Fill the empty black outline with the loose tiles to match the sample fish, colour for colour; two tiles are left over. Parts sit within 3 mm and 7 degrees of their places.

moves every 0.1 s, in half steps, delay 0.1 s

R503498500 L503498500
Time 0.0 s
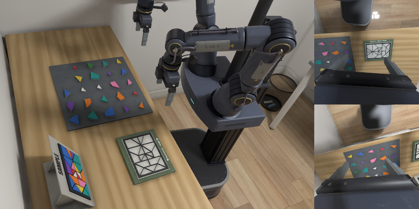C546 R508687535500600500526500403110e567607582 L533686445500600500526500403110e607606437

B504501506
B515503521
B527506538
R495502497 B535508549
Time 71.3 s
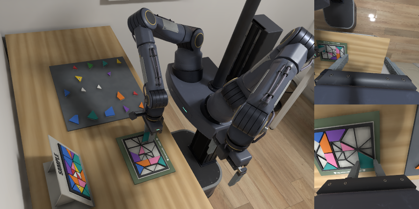C546 R527745437500600500461500592040e506648502 L576686368500600500542500409110e621606429

hold
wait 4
R501498504
hold
hold
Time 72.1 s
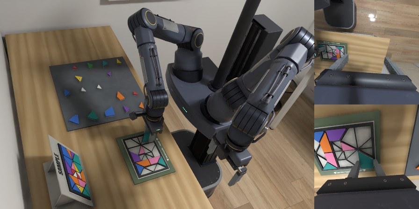C546 R527745437500600500461500592040e506648502 L576686368500600500542500409110e621606429

hold
R500502503
R500506503
R501508502
R501508502
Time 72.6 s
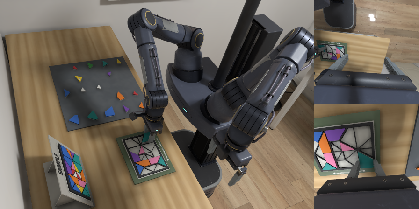C546 R527746437500600500461500592040e506648502 L576686368500600500542500409110e621606429

R500506503
R500504503
hold
R502502503
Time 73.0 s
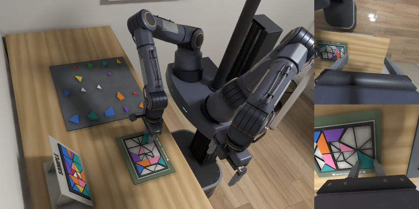C546 R527748437500600500461500592040e506649501 L576686368500600500542500409110e621606429

hold
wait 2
R501500504500500500510
R501500504500500500506
hold
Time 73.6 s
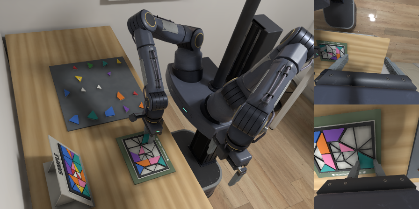C546 R527748437500600500461500592040e506649501 L576686368500600500542500409110e621606429

R501498502
hold
hold
hold
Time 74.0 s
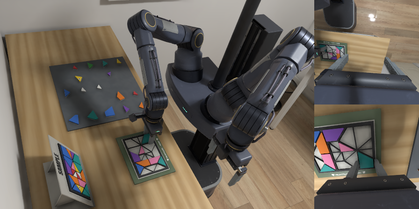C546 R527748437500600500461500592046e506649501 L576686368500600500542500409110e621606429

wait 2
R500486503
R499474506
R492470516500508500500
R483474531500518500494
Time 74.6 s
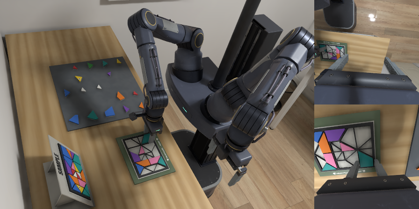C546 R527746437500600500461500592046e506647502 L576686368500600500542500409110e621606429

R468478556500532500500
R453484583500548500500
R443490599500558500500
R439496607500562500500e485466591
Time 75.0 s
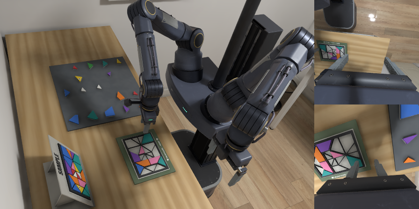C546 R520741449500600500484500599046e504640513 L576686368500600500542500409110e621606429

R439502607500562500500
R439504607502564499500
R439508607502564499500
R439512604500562500500
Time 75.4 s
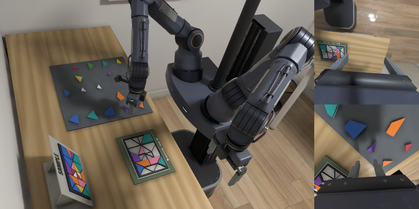C546 R506741472500600500532500595040e503632532 L576686368500600500542500409110e621606429

R446512593500554500500
R455512579500546500500
R469510555501530502500
R485506527501514502500
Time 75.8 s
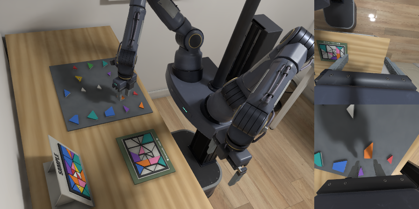C546 R494744492500600499569500573040e504629546 L576686368500600500542500409110e621606429

R496502511
hold
R501498502500500500500
hold
R501500502
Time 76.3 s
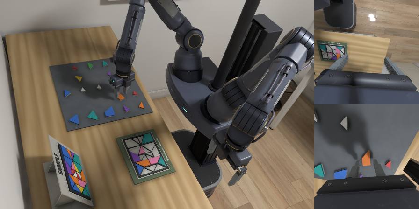C546 R492745496500600500573500568040e504629548 L576686368500600500542500409110e621606429

R501508502
R501514502500502500500
R500514500
R501512502
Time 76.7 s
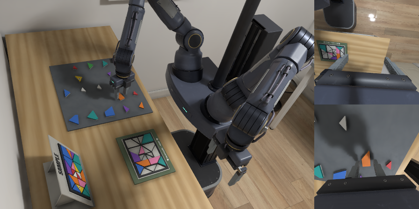C546 R492747496500600500574500568040e503630547 L576686368500600500542500409110e621606429

R501510502
R501506502
hold
hold
